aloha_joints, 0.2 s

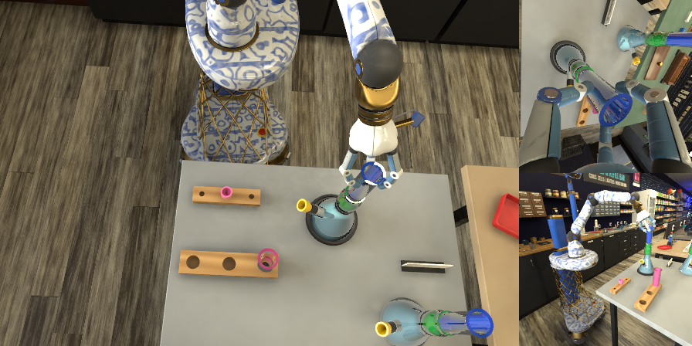R joints -56 31 -46 79 25 52 25, 622 250 344, 46 13 -88, 86 -31 41, 39, tips 0 -28 146, 22 12 146, -25 14 146. Torso joints 530. Camera 876 -33 1082, -35 7 -93, 9 100 5
[-0.983, 0.534, -0.810, 1.371, 0.444, 0.900, 0.438, 0.27, 0.000, -0.028, 0.146, 0.022, 0.012, 0.146, -0.025, 0.014, 0.146, 0.530]

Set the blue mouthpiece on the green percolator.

[-0.982, 0.539, -0.801, 1.401, 0.450, 0.866, 0.431, 0.17, -0.001, -0.017, 0.142, 0.014, 0.009, 0.143, -0.010, 0.003, 0.138, 0.530]
